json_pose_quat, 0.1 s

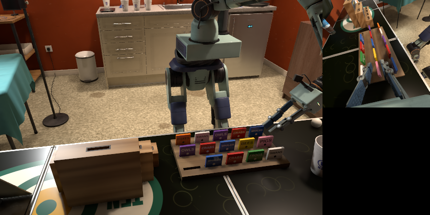R 519 97 108, -2 -72 -70, -100 3 0, 30. Base. Camera 1135 -416 596, -85 15 -50, 18 98 -2
{"arm": {"position": [0.519, 0.097, 0.108], "rotation": [0.278, 0.641, -0.662, 0.271], "gripper": 0.030}, "base": [0.000, 0.000, 0.000]}

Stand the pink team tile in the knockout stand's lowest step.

{"arm": {"position": [0.520, 0.091, 0.082], "rotation": [0.276, 0.641, -0.662, 0.271]}}
